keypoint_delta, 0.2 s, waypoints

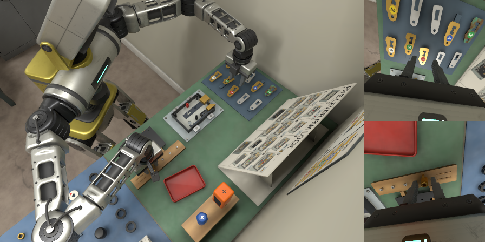R -166 864 276, 0 100 0, -74 0 -67, 33. L 173 820 622, 0 100 0, 71 0 -70, 41. Base. Camera 896, -5 88 47, 100 6 0

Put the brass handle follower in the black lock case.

R500500501500501500500501500 L500500500 B500500500
